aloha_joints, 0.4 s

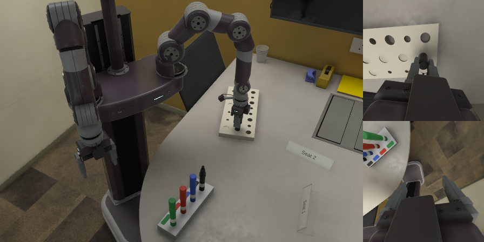R joints 15 3 29 117 0 30 -15, 342 -262 318, 0 0 -100, 0 -100 0, 94. L joints 60 40 54 84 -1 2 -29, 213 453 66, 0 0 -100, 51 -86 0, 23. Torso joints 810. Base. Camera 1148 -443 1184, -64 40 -65, 54 84 -1
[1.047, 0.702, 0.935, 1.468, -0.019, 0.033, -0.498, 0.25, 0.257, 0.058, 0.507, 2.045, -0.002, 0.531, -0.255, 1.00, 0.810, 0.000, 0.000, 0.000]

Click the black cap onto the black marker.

[0.857, 0.548, 0.983, 1.491, -0.026, 0.115, -0.327, 0.00, 0.257, 0.065, 0.500, 2.049, -0.002, 0.528, -0.255, 1.00, 0.811, 0.000, 0.000, 0.000]
